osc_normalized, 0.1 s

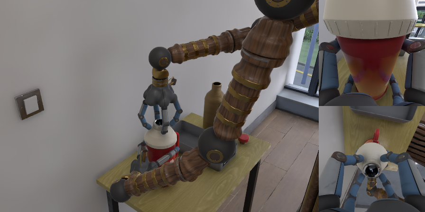R 536 301 290, 1 0 -100, -97 23 -1, 74, tips 0 -46 178, 47 0 179, 0 47 179, -46 0 179. L 534 301 111, 51 -84 -18, -54 -48 69, 165, tips 0 93 180, 90 -5 180, 6 -91 180, -88 6 180. Base. Camera -392 788 981, 77 -40 -50, -47 -88 -1

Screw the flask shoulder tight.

[-0.002, 0.001, 0.002, -0.001, -0.001, 0.252, 0.30, 0.000, 0.026, 0.000, -0.025, -0.003, 0.000, 0.000, -0.029, 0.000, 0.025, 0.000, 0.000, 0.000, 0.000, 0.000, 0.000, 0.000, 0.000, -0.54, 0.000, 0.000, 0.000, 0.000, 0.000, 0.000, 0.000, 0.000, 0.000, 0.000, 0.000, 0.000, 0.000, 0.000, 0.000]
